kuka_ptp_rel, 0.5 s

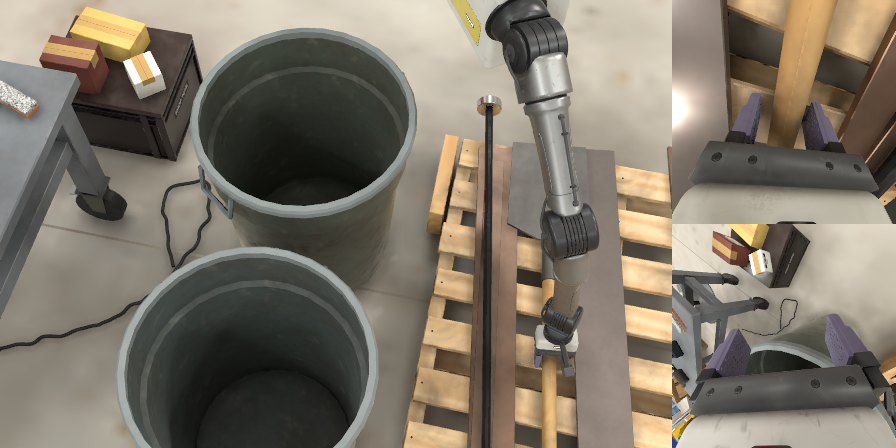R joints 84 62 -86 143 55 -107 164, 405 -292 710, 46 -34 -82, -89 -11 -45, 94. L joints 8 56 -107 52 -43 -15 28, 64 637 150, 12 25 -96, 90 -44 0, 53. Torso joints 9. Base. Camera 770 1201 2274, -14 -46 -88, -94 34 -3

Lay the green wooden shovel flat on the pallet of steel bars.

R: PTP_REL {A1 -0.02, A2 -0.22, A3 0.00, A4 0.02, A5 0.05, A6 -0.10, A7 0.22}
L: PTP_REL {A1 -0.12, A2 0.09, A3 0.22, A4 -0.14, A5 -0.40, A6 0.15, A7 0.27}
L: GRIP(55.8)
